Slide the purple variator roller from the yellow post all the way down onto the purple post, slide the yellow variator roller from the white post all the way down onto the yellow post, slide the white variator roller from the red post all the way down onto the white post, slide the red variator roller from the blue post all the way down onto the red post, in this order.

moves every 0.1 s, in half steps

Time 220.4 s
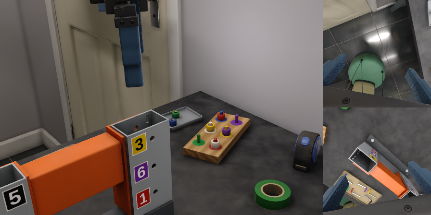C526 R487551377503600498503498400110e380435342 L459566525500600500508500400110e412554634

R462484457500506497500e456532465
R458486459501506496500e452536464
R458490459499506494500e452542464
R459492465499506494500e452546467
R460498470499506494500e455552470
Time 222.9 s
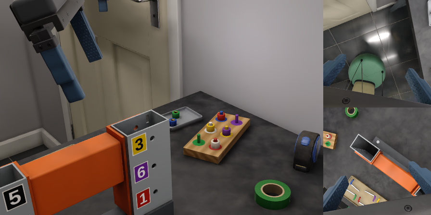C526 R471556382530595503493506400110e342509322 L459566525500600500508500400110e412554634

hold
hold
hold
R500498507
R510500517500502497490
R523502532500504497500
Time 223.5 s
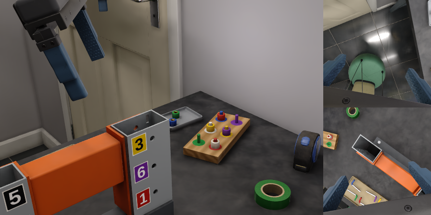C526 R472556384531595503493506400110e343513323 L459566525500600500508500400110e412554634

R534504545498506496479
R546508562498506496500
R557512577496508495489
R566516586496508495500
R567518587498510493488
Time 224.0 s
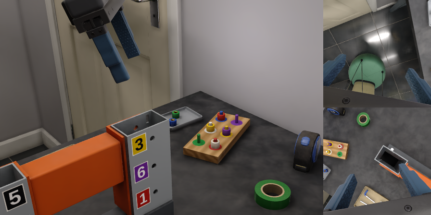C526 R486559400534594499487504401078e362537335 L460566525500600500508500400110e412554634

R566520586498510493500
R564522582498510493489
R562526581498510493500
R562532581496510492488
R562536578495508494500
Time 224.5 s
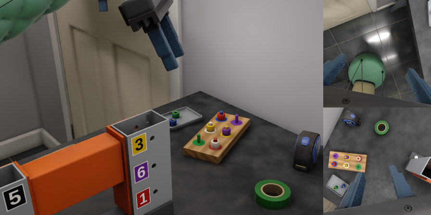C526 R503567421538592494478503402043e383553355 L459566526500600500508500400110e412554634

R563540579496508495489
R559544576498510493500
R557554574498510493500
R553562569498510493500
R550570564498510493500
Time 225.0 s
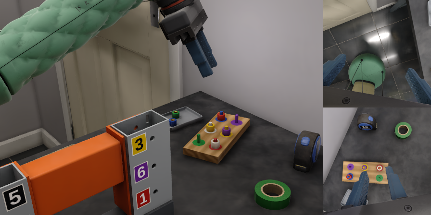C526 R520580441542590488470501405032e398564375 L460566526500600500508500400110e413554634

R543578556496510492500
R534586548498508493500
R524586535498508493500e512530551
R516580522496508495500
R509568512498506496500
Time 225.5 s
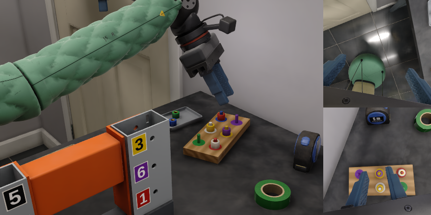C526 R529602452545587482463500407032e402572389 L459566526500600500508500400110e413554634

R502554507500504497500
R498538503500502497500
R497522500500502497500
R498508499
hold
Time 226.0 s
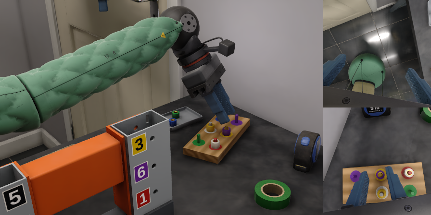C526 R530612453546587481460501408032e400576391 L459566526500600500508500400110e413554634

hold
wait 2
R496496502
R495494504
R496492502
hold
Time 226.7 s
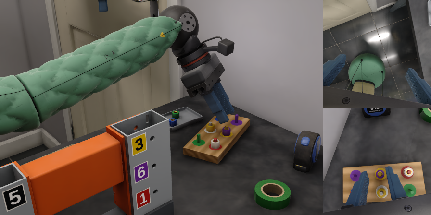C526 R529611453546586481460501408032e400576391 L459566525500600500508500400110e413554634

hold
hold
R498506499
R500518497
R500526497
R498524499
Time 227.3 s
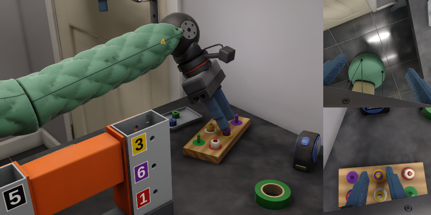C526 R530616452546587481460501408032e399577392 L459566526500600500508500400110e413554634

R497522500
R497516500
R499512502
R499504502
hold
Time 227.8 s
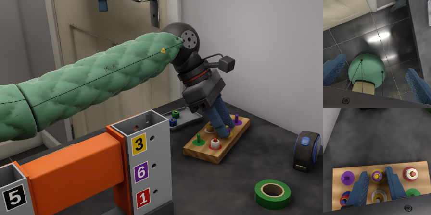C526 R530620452546587481460501408032e398578392 L459566526500600500508500400110e413554634

hold
R498496503500500500468
hold
R499496502
hold
hold
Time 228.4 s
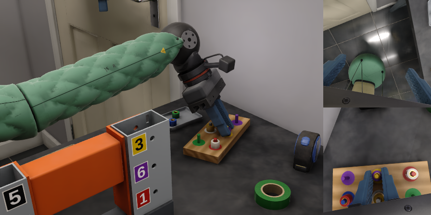C526 R530620452546587481460501408017e398578393 L459566526500600500508500400110e413554634

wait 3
R499492502
R499486502
R497480500
R496476502e515490503
R496472502
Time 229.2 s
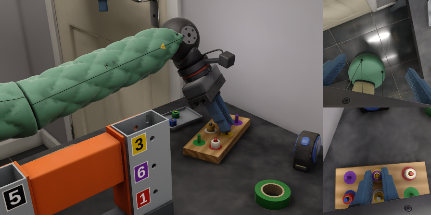C526 R530617452546587481460501408017e399577392 L459566525500600500508500400110e413554634

R499472502
R501476506
R504480511
R509484519
R513488527
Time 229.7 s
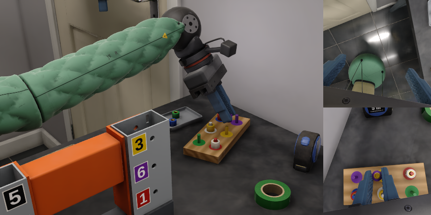C526 R531612454546587481460501408017e401576393 L459566526500600500508500400110e413554634

R518494536
R520500540
R518504536
R516506532
R511506523
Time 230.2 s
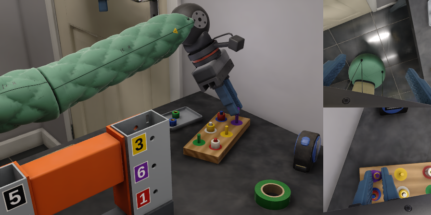C526 R536613462546587481460501408017e406576401 L459566526500600500508500400110e413554634

R505504516
R500500507
hold
hold
hold
R499498502
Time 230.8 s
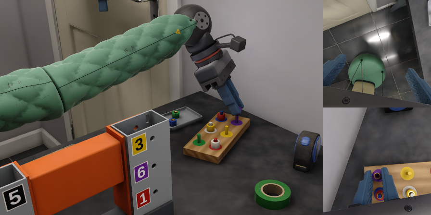C526 R537614464546587481460501408017e407577403 L459566526500600500508500400110e413554634

R499502502
R499502502
R497500500
R497500500
R499500502
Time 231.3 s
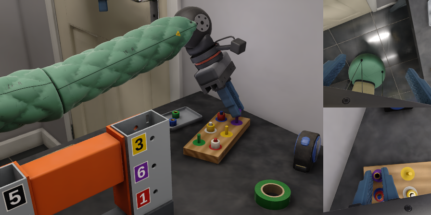C526 R537615464546587481460501408017e407577403 L459566526500600500508500400110e413554634

R499500502
R499500502
R497500500
hold
hold
hold
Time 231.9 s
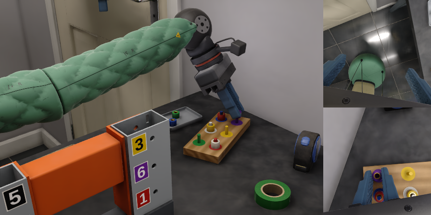C526 R537616464546587481460501408017e407577403 L459566526500600500508500400110e413554634

R498506503
R498514503
R497516500
R497512500
R499506502
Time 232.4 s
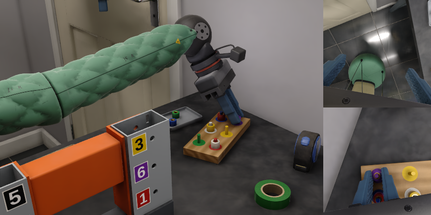C526 R537620464546587481460501408017e406578404 L459566526500600500508500400110e413554634

R498500503500500500515
hold
hold
hold
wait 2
R499488502
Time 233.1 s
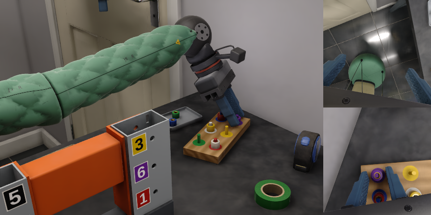C526 R537620464546587481460501408032e406578404 L459566526500600500508500400110e413554634

R499480502e514490505
R499470502
R497468500
R492466497
R486468495
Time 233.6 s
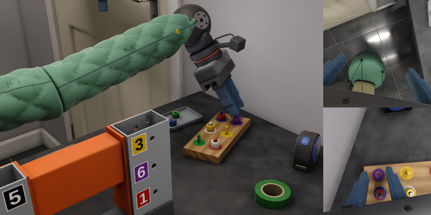C526 R536613464546587481460501408032e407576402 L459566526500600500508500400110e413554634

R477476491
R466486485
R457496481
R451502479
R454506478e475504474
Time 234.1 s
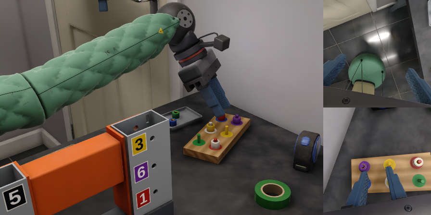C526 R527612459546587481460501408032e401578395 L459566526500600500508500400110e413554634

R460508483
R472506487
R481504496
R491498498
R496498499
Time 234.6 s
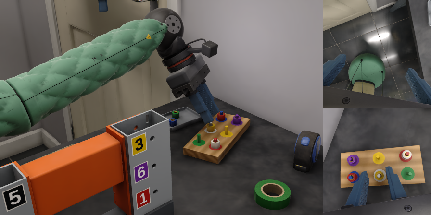C526 R522613457546587481460501408032e396578391 L459566526500600500508500400110e413554634

hold
hold
R497504500
R497512500
R497518500
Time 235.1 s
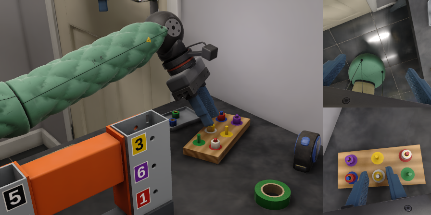C526 R522615456546587481460501408032e396579391 L459566525500600500508500400110e413554634

R497518500
R498514503
R498510503
R499506502
R497504500
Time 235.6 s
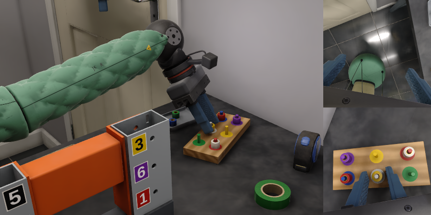C526 R522619456546587481460501408032e395580391 L459566526500600500508500400110e413554634

hold
hold
R499494502498500499468
hold
hold
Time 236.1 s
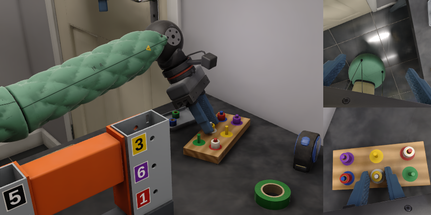C526 R521620456546586480460500408018e395580391 L459566526500600500508500400110e413554634

hold
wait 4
R499492502
R499486502
R497480500
R497476500
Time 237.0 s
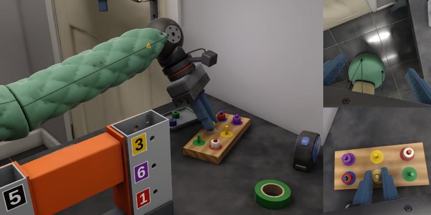C526 R522618456546586480460500408017e395580391 L459566526500600500508500400110e413554634

R497472500
R499472502
R503474500
R507478498e519490504
R514486491
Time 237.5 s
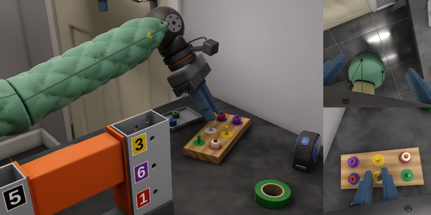C526 R522612456546586480460500408017e397578390 L459566526500600500508500400110e413554634

R522492487
R526498485
R525506486
R518508489
R510504493
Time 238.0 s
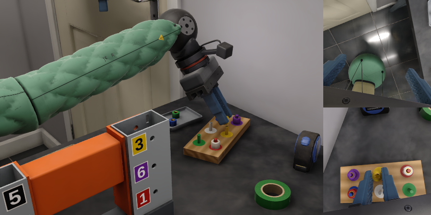C526 R529613452546587480460500408017e399576391 L460566525500600500508500400110e413554634

hold
R500498500
hold
hold
R498498503
R498500503
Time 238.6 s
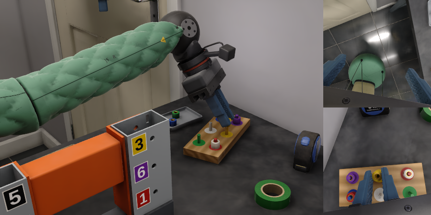C526 R530614452546586480460500408017e400576391 L459566526500600500508500400110e413554634

R498502503
R499500502
R499500502
R497500500
R497500500
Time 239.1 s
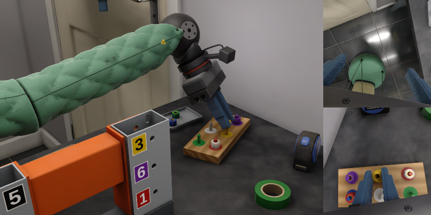C526 R530615452546586480460500408017e399577391 L459566526500600500508500400110e413554634

R499502502
hold
hold
hold
R497504500
R497512500
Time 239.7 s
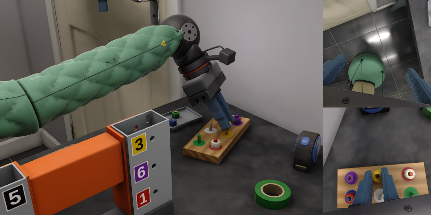C526 R530616452546586480460500408017e399577392 L459566526500600500508500400110e413554634

R496516502
R498512503
R498506503
R499502502500500500515
hold
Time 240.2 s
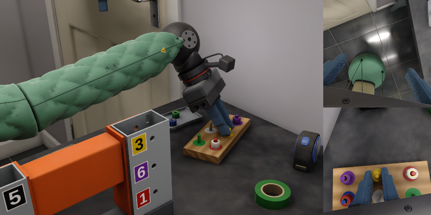C526 R530620452546586480460500408017e399578392 L459566526500600500508500400110e413554634

hold
hold
hold
hold
R496486502
R496478502
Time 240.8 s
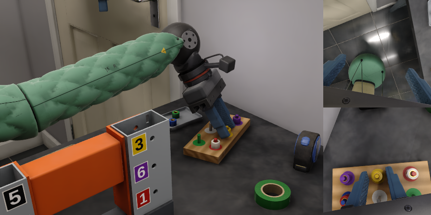C526 R530619452546587480460500408032e399578392 L459566525500600500508500400110e413554634

R499472502
R497470500
R495466496e513486499
R493468492
R487474483
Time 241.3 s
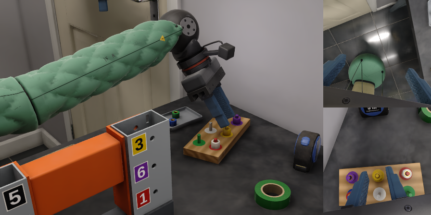C526 R529612451546586480460500408032e399575390 L460566526500600500508500400110e413554634

R482486474
R478494466
R476500465
R478506466
R480508473
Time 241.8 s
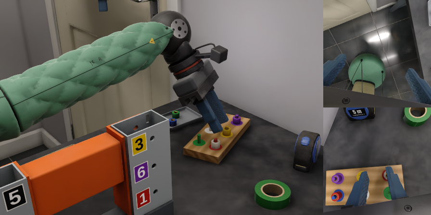C526 R524612442546586480460500408032e394575383 L459566525500600500508500400110e413554634

R485506479
R491502488
R495500496
hold
R497496500
hold
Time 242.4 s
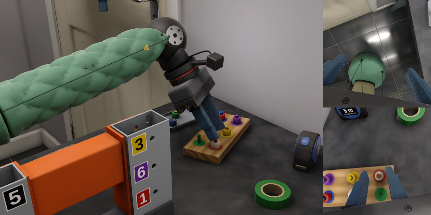C526 R522613439546586480460500408032e391575380 L460566526500600500508500400110e413554634

hold
R497504500
R497512500
R496516502
R498518503
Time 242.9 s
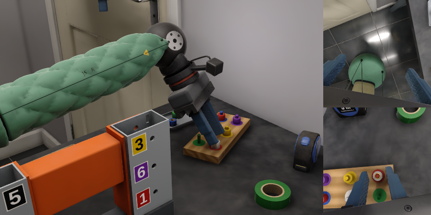C526 R522616439546587480460500408032e391575381 L459566525500600500508500400110e413554634

R498516503
R499512502
R497504500
R497502500
R497498500500500500468
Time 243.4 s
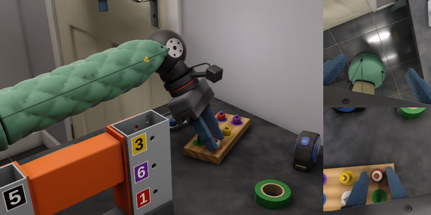C526 R522620439546587480460500408032e390577381 L459566526500600500508500400110e413554634

hold
R499496502
hold
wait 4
R499492502
R499486502e512494504
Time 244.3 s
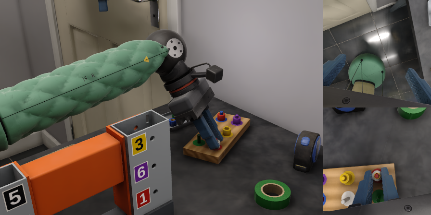C526 R522619439546587480460500408017e390577382 L459566525500600500508500400110e413554634

R499478502
R497474500
R496472502
R498472503
R497476508
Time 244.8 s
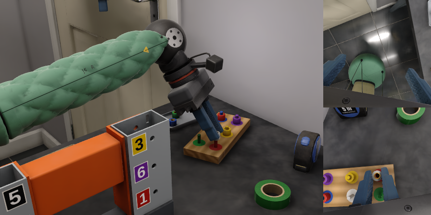C526 R522614439546587480460500408017e391575380 L459566525500600500508500400110e413554634

R498480513
R498484526
R496486539
R495494551
R496500552
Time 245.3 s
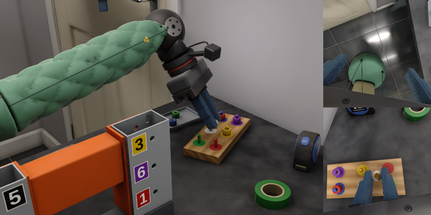C526 R522611447546587480460500408017e394576384 L459566526500600500508500400110e412554634

R496504552
R495506544e519508531
R495506531
R496504519
R497500510
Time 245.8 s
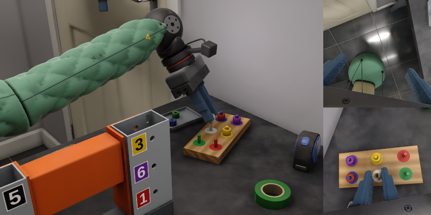C526 R521613456546587480460500408017e396578390 L459566526500600500508500400110e413554634

hold
hold
hold
R498500499
R500502500
R499502502
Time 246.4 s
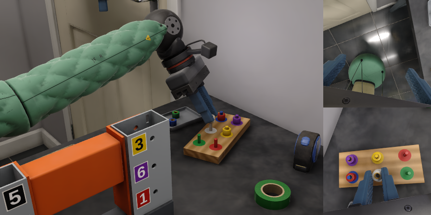C526 R521614456546587480460500408017e396578390 L459566526500600500508500400110e413554634

R499500502
R497500500
R497500500
R496500502
R498502503
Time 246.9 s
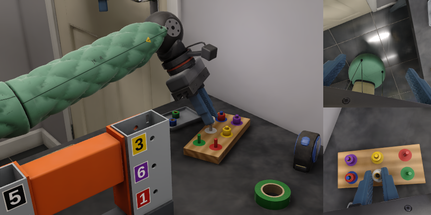C526 R521615456546587480460500408017e396579390 L459566525500600500508500400110e413554634

hold
hold
hold
R497504500
R497512500
